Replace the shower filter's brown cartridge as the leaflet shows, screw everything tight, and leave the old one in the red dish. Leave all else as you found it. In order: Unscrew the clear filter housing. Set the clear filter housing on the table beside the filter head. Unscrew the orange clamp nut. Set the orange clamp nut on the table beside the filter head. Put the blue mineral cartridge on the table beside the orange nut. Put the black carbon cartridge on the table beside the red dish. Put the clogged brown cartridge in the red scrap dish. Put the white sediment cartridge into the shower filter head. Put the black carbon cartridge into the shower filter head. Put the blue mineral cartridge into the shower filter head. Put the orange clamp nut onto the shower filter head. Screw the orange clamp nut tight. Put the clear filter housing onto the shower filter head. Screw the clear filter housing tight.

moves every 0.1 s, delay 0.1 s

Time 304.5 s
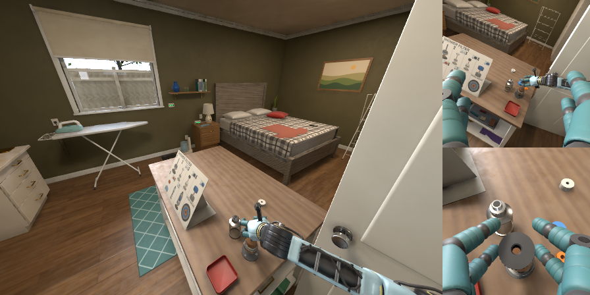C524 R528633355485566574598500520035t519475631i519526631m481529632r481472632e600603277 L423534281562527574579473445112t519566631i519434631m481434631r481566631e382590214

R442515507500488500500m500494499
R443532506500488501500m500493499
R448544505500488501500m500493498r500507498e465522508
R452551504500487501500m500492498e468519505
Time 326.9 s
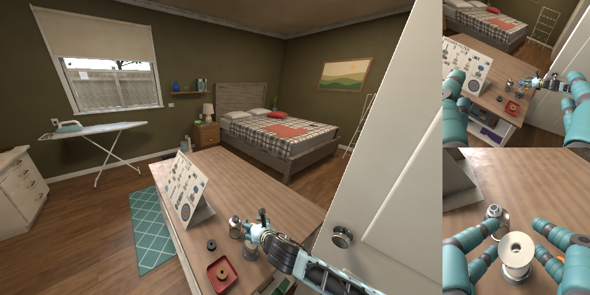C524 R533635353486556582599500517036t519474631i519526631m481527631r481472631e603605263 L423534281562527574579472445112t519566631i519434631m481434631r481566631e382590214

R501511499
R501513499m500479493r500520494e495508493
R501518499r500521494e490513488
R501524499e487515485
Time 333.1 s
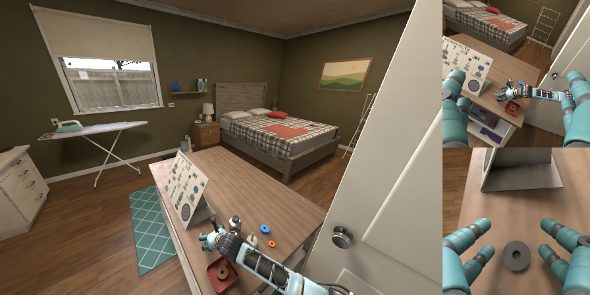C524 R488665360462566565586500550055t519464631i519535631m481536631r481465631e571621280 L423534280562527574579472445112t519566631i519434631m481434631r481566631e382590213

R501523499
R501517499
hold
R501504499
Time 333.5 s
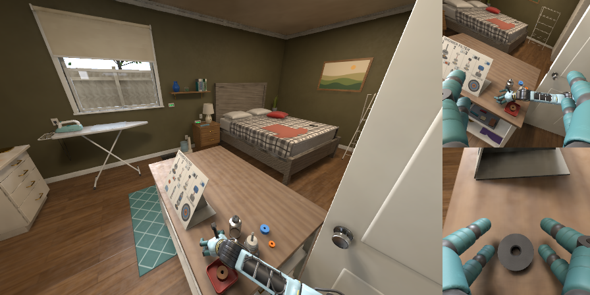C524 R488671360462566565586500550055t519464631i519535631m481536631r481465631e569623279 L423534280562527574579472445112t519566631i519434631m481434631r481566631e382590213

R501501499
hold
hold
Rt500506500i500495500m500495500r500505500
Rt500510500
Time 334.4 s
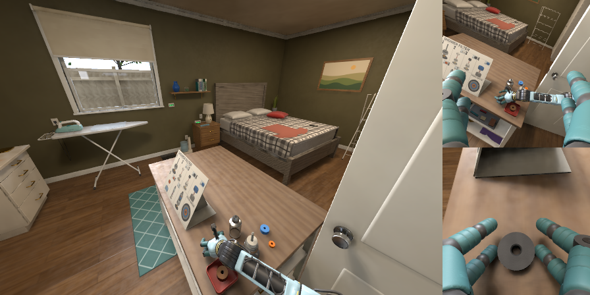C524 R488672360462566565586500550040t519472631i519529631m481529631r481471631e569623279 L423534280562527574579472445112t519566631i519434631m481434631r481566631e382590213

Rt500506499i500490498m500489498r500510498
Rt500513496i500479493m500478493r500522493
R501497499t500516494i500474490m500472489r500528490
R502487499t500495501i500506502m500499500r500502500e506496505
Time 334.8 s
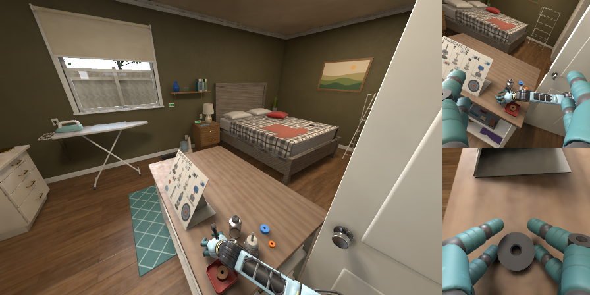C524 R488672360462566565586500550011t519484628i519511626m481527631r481472631e569623279 L423534280562527574579472445112t519566631i519434631m481434631r481566631e382590213

R504473499500501500500r500502501
R512459498500504500500t500488504m500499501r500503501
R521450497500507500500m500497500
R528446496500509500500m500496500r500505500e522492499
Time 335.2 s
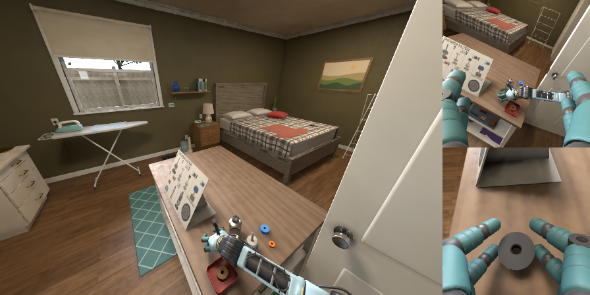C524 R492660360465566566588500547034t519474631i519525631m481529632r481472632e574621279 L423534280562527574578472445112t519566631i519434631m481434631r481566631e382590213

R532444496501510500500r500505499e522490501
R535447495500511500500m500495499e523489500
R540450495500511500500r500505499e524488499
R546457494500511500500m500494499r500506499e528486495
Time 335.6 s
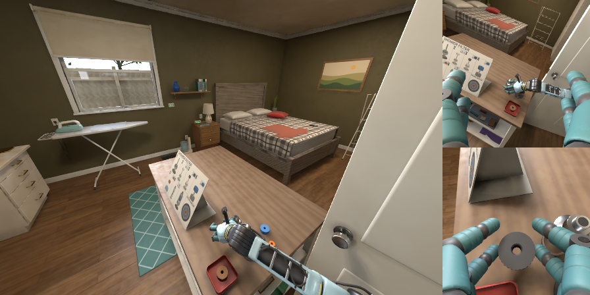C524 R504642358473566570593500536036t519474631i519526631m481529632r481472632e582617279 L423534280562527574578472444112t519566631i519434631m481434631r481566631e382591214

R552466493500511500500m500494499r500506498e533483489
R558478492500511500500m500493499e537480482
R561490492500511499500m500493498e538479476
R554502493500510499500m500492498r500507498e531482474
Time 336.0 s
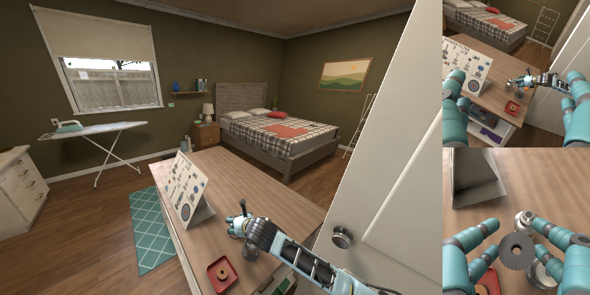C524 R522633356481566573597501525036t519474631i519526631m481528632r481472631e595610273 L423534280562527574578472444112t519566631i519434631m481434631r481566631e382591214

R543510494500509499500e521488476
R526510496m500492498
R513506498r500508498
R505502499m500492498
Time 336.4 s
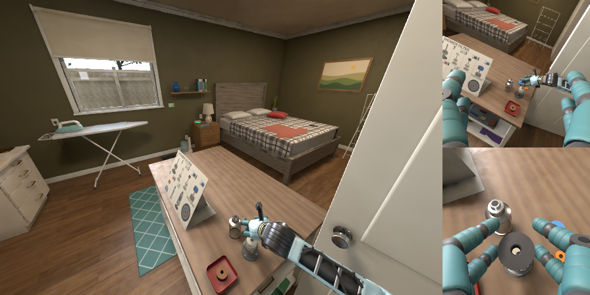C524 R533636354487566574598500518036t519474631i519526631m481528631r481472631e600607267 L423534281562527574578472445112t519566631i519434631m481434631r481566631e382591214

Rm500491498r500509498
hold
Rr500510498
R500502499
R500506499m500490498
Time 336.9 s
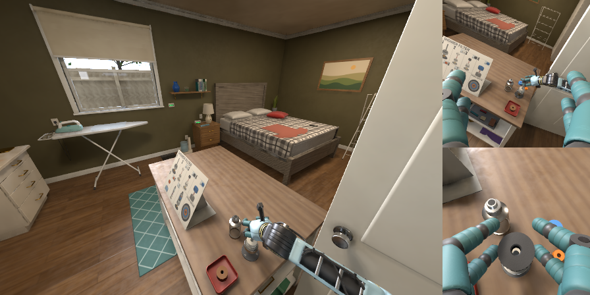C524 R533636354487566574599500517036t519474631i519526631m481528631r481472631e600607267 L423534281562527574579472445112t519566631i519434631m481434631r481566631e382590214

R500511498r500511498
R501514498
R501520499m500489498
R500527499r500512498e496506494
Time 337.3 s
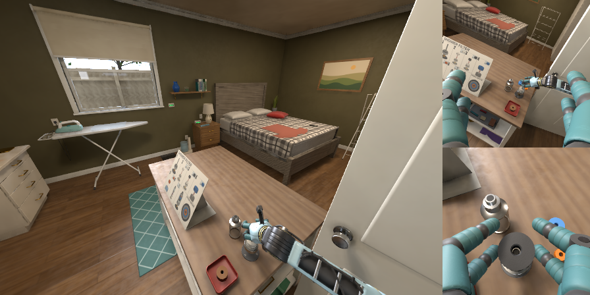C524 R533641354487566574599500517036t519474631i519526631m481528631r481472631e599609265 L423534281562527574579472445112t519566631i519434631m481434631r481566631e382590214

R500530499e495506494
R500526498m500488498e496505495
R501517498r500512498
Rr500513498
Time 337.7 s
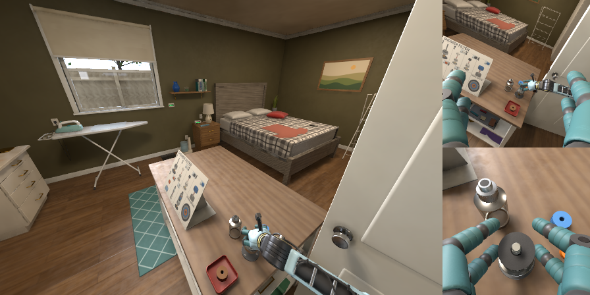C524 R533650354488566574599500517036t519474631i519526631m481528631r481472631e598610263 L423534281562527574579472445112t519566631i519434631m481434631r481566631e382590214

R501503499
Rm500487497r500513497
Rr500513497
hold
Rt500494500i500506500m500492497r500507497
Rt500490500i500510500m500498498r500502498
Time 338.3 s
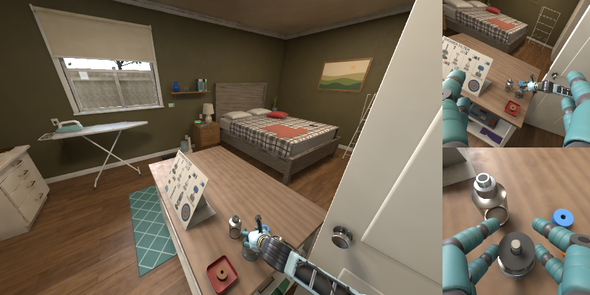C524 R533651354487566574599500517036t519474631i519526631m481528632r481473632e598610263 L423534281562527574579472445112t519566631i519434631m481434631r481566631e382590214

Rm500499498r500500498
Rm500501499r500499499
Rm500502499r500498499
Rm500503500r500498499
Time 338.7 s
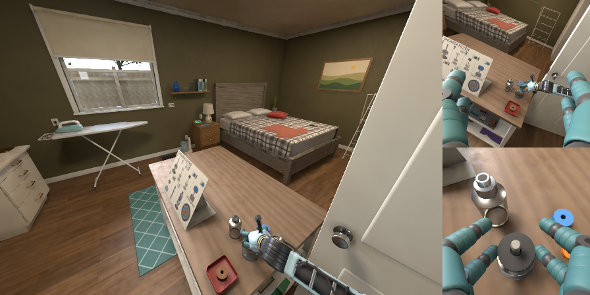C524 R533651354487566574599500517054t519464631i519535631m481529630r481471630e598610263 L423534281562527574579472445112t519566631i519434631m481434631r481566631e382590214

Rm500504500r500496500
Rm500505501r500495501
R500497499m500505501r500495501
R500487499
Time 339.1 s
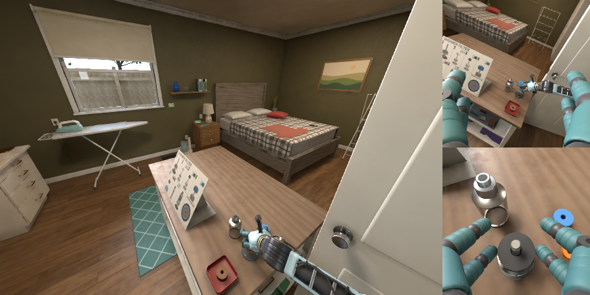C524 R533651354487566574599500517055t519464631i519536631m481533630r481467630e598611263 L423534281562527574579472445112t519566631i519434631m481434631r481566631e382590214

R502474501
R507461506500502500500
R514456514501504500500e508488516
R524468526501506500500e507488518
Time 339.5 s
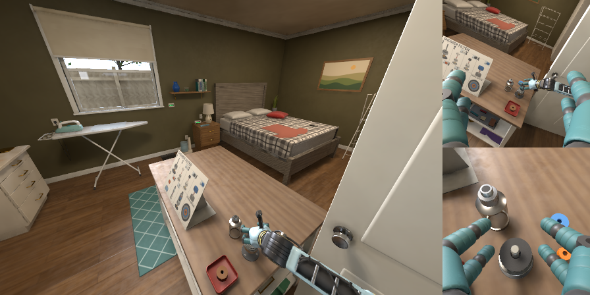C524 R535642355488566574599500516055t519464631i519536631m481536631r481464631e600608266 L423534281562527574579472445112t519566631i519434631m481434631r481566631e382591214

R532487535501507500500
R534512538500508500500
R533531535500509500500
R531543533500510500500e486512506
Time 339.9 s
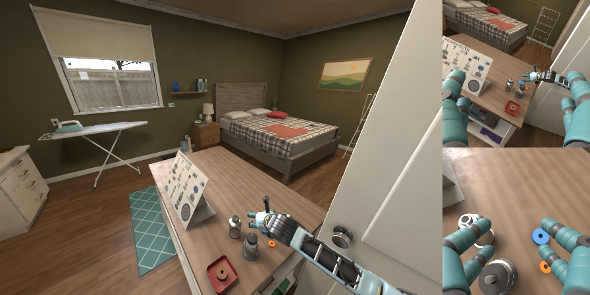C524 R545639367494566575600500508055t519464631i519536631m481536631r481464631e599607270 L423534281562527574579472445112t519566631i519434631m481434631r481566631e382590214

R530547531501509500500e484513507
R526543527501508500500e484512507
R522535521501507500500e486510507
R513522512e490507505
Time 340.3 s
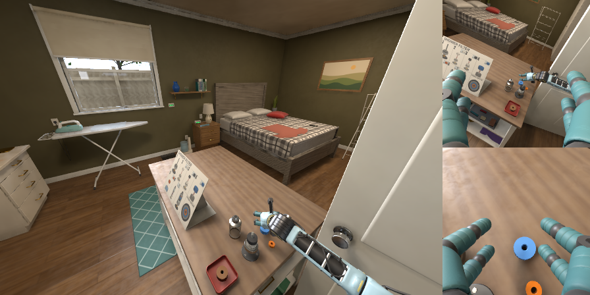C524 R555654378502566575600500497055t519464631i519536631m481536631r481464631e594611272 L423534281562527574579472445112t519566631i519434631m481434631r481566631e382590213

R506511505e494504503
hold
hold
hold
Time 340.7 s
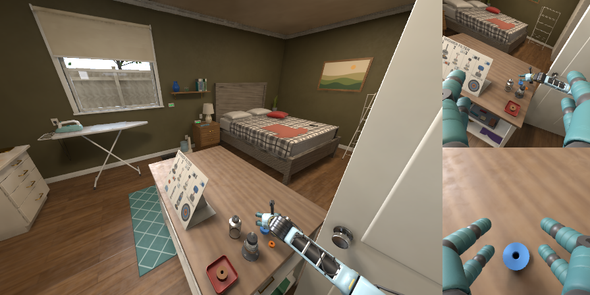C524 R557658380504566575600500495055t519464631i519536631m481536631r481464631e593612273 L423534280562527574579472445112t519566631i519434631m481434631r481566631e382590213

R500513499
R500525499
R501532499
R500530499
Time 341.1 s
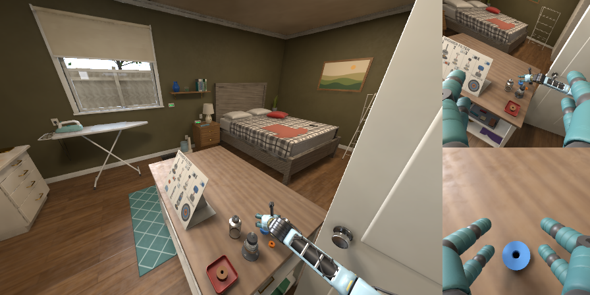C524 R557663380504566575600500494055t519464631i519536631m481536631r481464631e591614272 L423534281562527574579472445112t519566631i519434631m481434631r481566631e382590214

R500523498
R500516498
hold
R500504499
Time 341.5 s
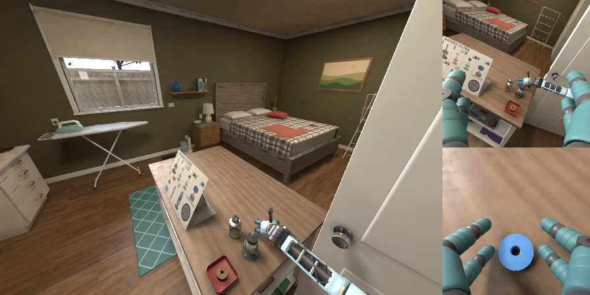C524 R557671380504566575600500495055t519464631i519536631m481536631r481464631e588616272 L423534281562527574579472445112t519566631i519434631m481434631r481566631e382590213

hold
hold
hold
Rt500505500i500495500m500495500r500505500
R501499499
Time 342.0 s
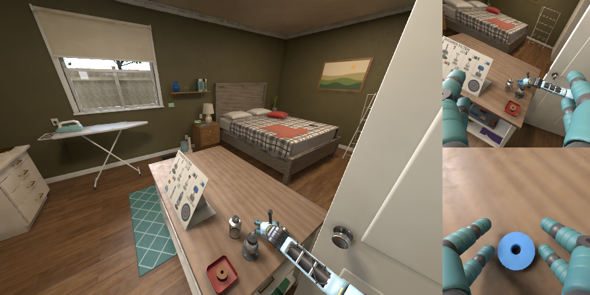C524 R557672380504566575600500495054t519465631i519535631m481535631r481465631e587616272 L423534281562527574579472445112t519566631i519434631m481434631r481566631e382590213

Rt500505500i500495500m500495500
Rt500505500i500495500m500495500r500505500
Rt500505500i500495500m500495500r500505500
Ri500495500m500495500
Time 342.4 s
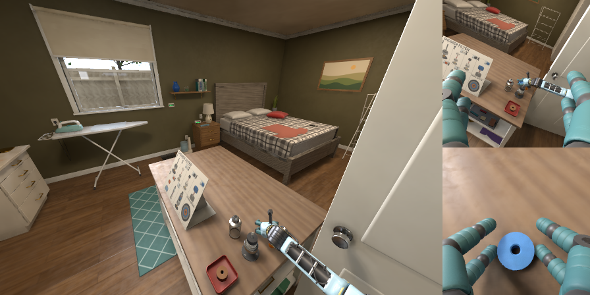C524 R557672380504566575600500495041t519471631i519529631m481529631r481471631e588616272 L423534281562527574579472445112t519566631i519434631m481434631r481566631e382590214

Rt500507499i500489498m500489498r500511498
Rt500514496i500477493m500477493r500523493
R500497499t500518494i500473489m500470489r500530489
R499486498t500496501i500507501m500499500r500502500e508494503
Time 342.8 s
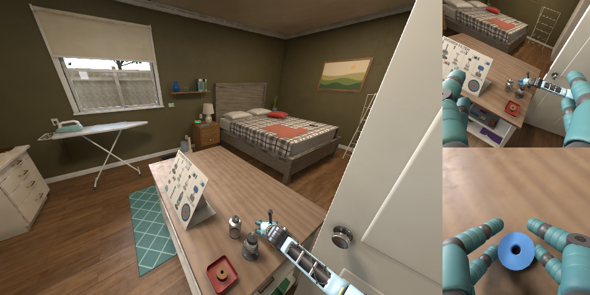C524 R557671380504566575600500495003t519487627i519507625m481527631r481473631e588616272 L423534281562527574579472445112t519566631i519434631m481434631r481566631e382590213

R498471497500499500500m500499500e514489502
R493456491500497500500i500519506e520484500
R488445486500494500500m500497500r500503500e524481498
R484440481500493500500m500496500r500504500e525479498
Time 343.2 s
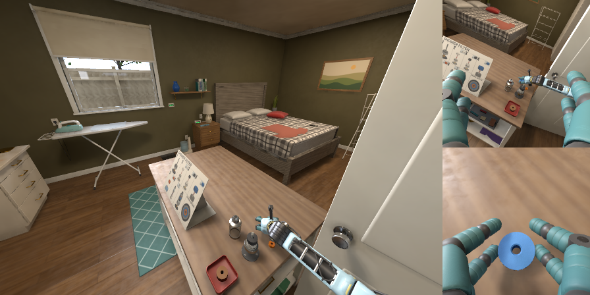C524 R555659378502566575600500497033t519475631i519525631m481529631r481472631e594612271 L423534280562527574579472445112t519566631i519434631m481434631r481566631e382591213

R481439478500492500500e523479500
R478442474500492500500m500495499e519481500
R473448470500492500500r500505499e515485499
R467461463499492500500m500494499e508492497
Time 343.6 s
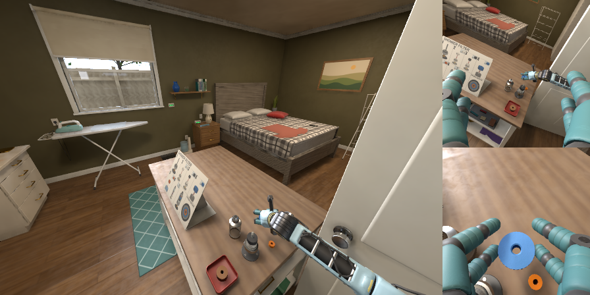C524 R548639370495565575600500506035t519475631i519526631m481528632r481472632e601605271 L423534281562527574579472445112t519566631i519434631m481434631r481566631e382590214

R463475458500492500500r500506499e503498494
R465493460500493500500m500494499
R471506466500494500500r500507499
R482509478m500493498
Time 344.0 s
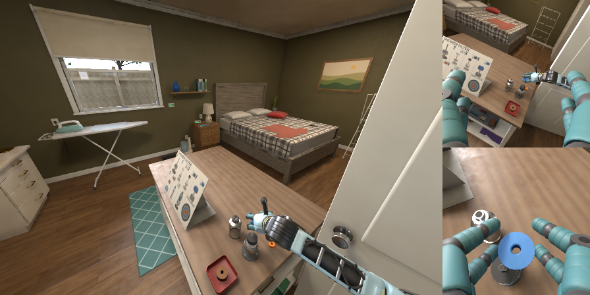C524 R536634357489566575599499515035t519475631i519526631m481528632r481472632e601606268 L423534281562527574579472445112t519566631i519434631m481434631r481566631e382590214

R491505489
Rm500492498r500507498
R500500499500499500500r500508498
R500499499
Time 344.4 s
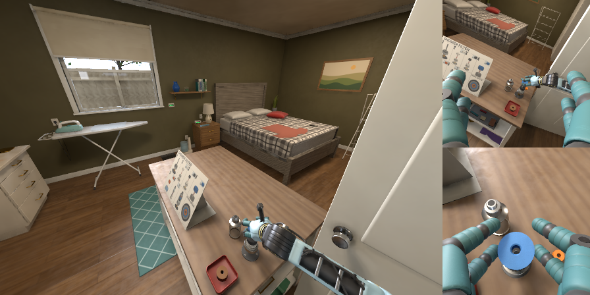C524 R533636354488566574599500516035t519475631i519526631m481528631r481472631e600607267 L423534281562527574579472445112t519566631i519434631m481434631r481566631e382590214

Rr500509498
R500500499m500492498
R501503499m500491498
R501507498r500510498
R501510498
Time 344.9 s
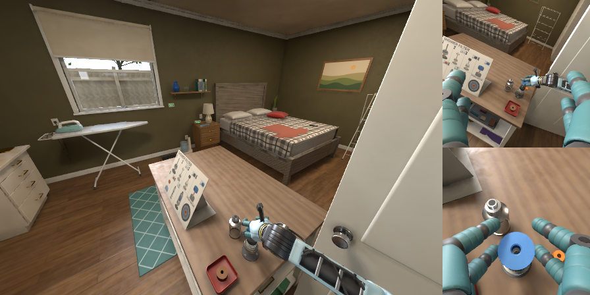C524 R533637354488566574599499517035t519475631i519526631m481528631r481472631e600607266 L423534281562527574579472445112t519566631i519434631m481434631r481566631e382590214

R500512498m500490498
R500515499e499502498
R500518499r500511497
R501517499
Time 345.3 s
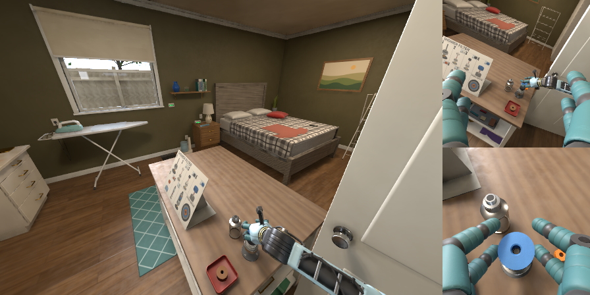C524 R533641354488566574599499517035t519475631i519526631m481528631r481472631e600608265 L423534281562527574579472445112t519566631i519434631m481434631r481566631e382590214

R501514499m500489498
Rr500511497
hold
Rm500488498r500512497
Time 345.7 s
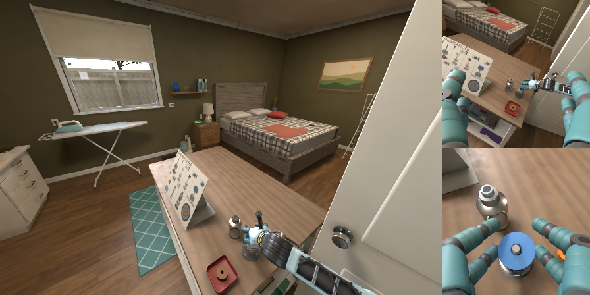C524 R533646354488566574599499517035t519475631i519526631m481528631r481473631e599609264 L423534281562527574579472445112t519566631i519434631m481434631r481566631e382590214

R500500499
hold
Rm500487497
Rt500489500i500510500m500498499r500501499
Rm500499499r500499499
Ri500509500m500501499r500498499
